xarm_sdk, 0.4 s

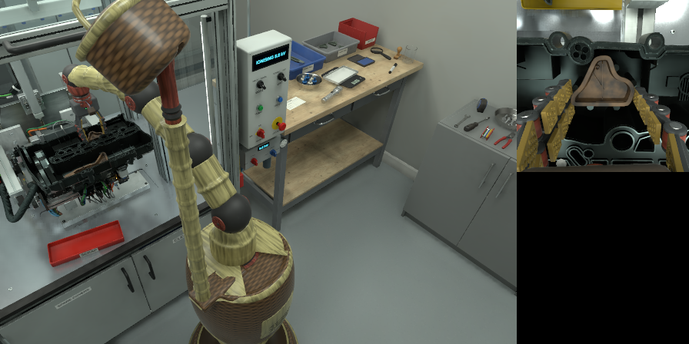R 794 65 1040, 4 -1 -100, -9 -100 0, 71. Base. Camera -551 527 1973, 50 -55 -67, -73 -68 2
arm.set_servo_cartesian([794.0, 65.0, 1039.9, 179.9, -2.3, -4.9])
arm.set_gripper_position(456)
base.move(0.0, 0.0, 0.0)

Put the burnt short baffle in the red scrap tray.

arm.set_servo_cartesian([794.1, 64.9, 1047.8, 179.9, -2.4, -4.9])
arm.set_gripper_position(404)
